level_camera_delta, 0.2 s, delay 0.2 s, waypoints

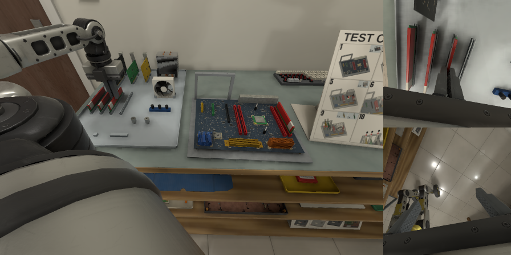R 515 101 -196, 0 100 0, 69 0 -72, 110. L -288 331 509, 0 100 0, 100 0 -3, 4. Base. Head 46 45. Camera 373, 0 70 71, 100 0 0

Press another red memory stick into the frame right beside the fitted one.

R500500500 L501493500500500500496 B500500500 E499500
